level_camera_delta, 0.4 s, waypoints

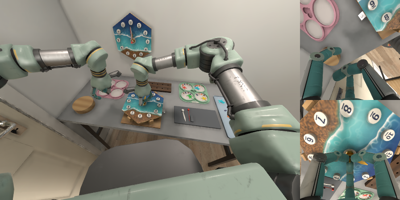R -40 482 400, 0 100 0, 23 0 97, 6, tips 0 -11 132, 9 6 132, -10 5 132. L -248 404 384, -18 98 8, 91 19 -36, 46, tips 0 -29 102, 28 -16 147, -28 -16 147. Base. Camera 555, 0 76 65, 100 0 0

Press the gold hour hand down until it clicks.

R500502500499500500504t500497503i502501501m498501502 L500500500t500500500i500500500m500499500 B500500500
